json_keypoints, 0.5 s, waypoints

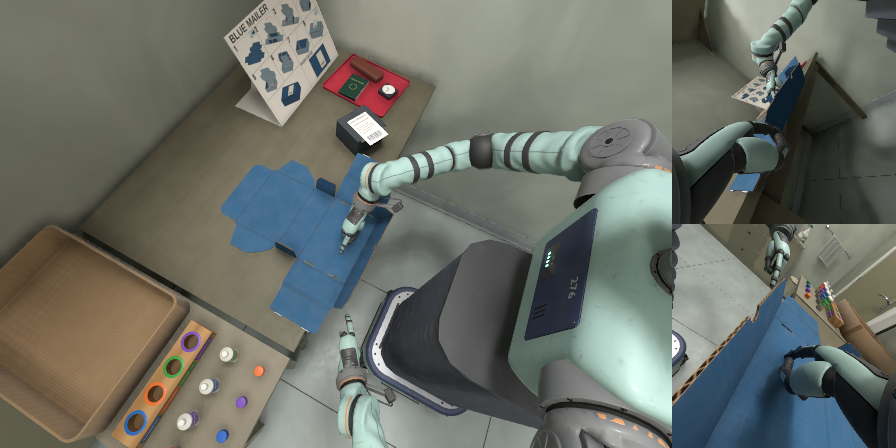R 439 -71 759, -2 -4 -100, 26 96 -4, 0, tips 28 66 80, 25 96 100, 4 34 54. L 328 186 753, 21 -27 -94, -57 75 -34, 0, tips 28 -66 79, 24 -93 102, 4 -34 54. Base. Camera 354 274 1574, 16 -40 -91, -89 -46 5
{"right": {"points": [441.2, -66.7, 879.3, 436.5, -80.8, 759.8, 441.8, -61.5, 759.0], "thumb": [27.5, 65.7, 79.8], "index": [24.6, 96.3, 100.4], "middle": [4.4, 34.1, 54.1]}, "left": {"points": [303.0, 218.1, 866.1, 322.3, 193.4, 749.8, 333.6, 178.4, 756.6], "thumb": [27.8, -65.7, 79.3], "index": [23.8, -92.6, 101.6], "middle": [4.3, -33.7, 54.0]}, "base": [0.0, 0.0, 0.000]}

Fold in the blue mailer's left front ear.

{"right": {"points": [441.5, -63.1, 869.6, 435.7, -82.6, 750.9, 441.0, -63.4, 749.2], "thumb": [28.0, 66.3, 79.2], "index": [23.3, 87.1, 103.7], "middle": [4.4, 33.3, 54.4]}, "left": {"points": [355.8, 190.6, 880.6, 365.7, 174.3, 761.7, 375.5, 156.8, 766.7], "thumb": [27.8, -65.7, 79.7], "index": [23.8, -92.6, 101.5], "middle": [4.4, -34.4, 54.2]}, "base": [0.1, 0.0, 0.000]}
